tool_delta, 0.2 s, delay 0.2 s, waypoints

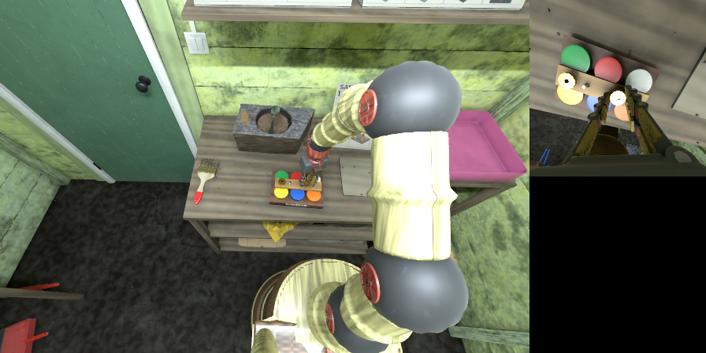R 178 831 460, 0 100 0, 96 0 28, 30. Base. Head 2 60. Camera 1718, 0 86 50, 100 0 0

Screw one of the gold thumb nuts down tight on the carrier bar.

R499500501500500500508 B500499500
